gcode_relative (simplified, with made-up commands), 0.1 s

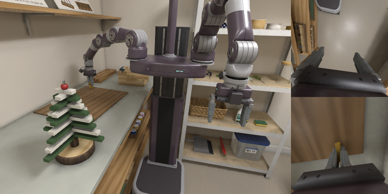R -205 -666 55, 0 0 -100, -10 -99 0, 12. L 498 245 240, 0 0 -100, 0 100 0, 94. Base. Camera 1043 76 531, -90 -19 -39, -21 98 2

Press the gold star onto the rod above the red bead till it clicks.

T1 G91 G1 X1.2 Y0.9 Z11.7 A0.0 B0.0 C0.0 S0.0
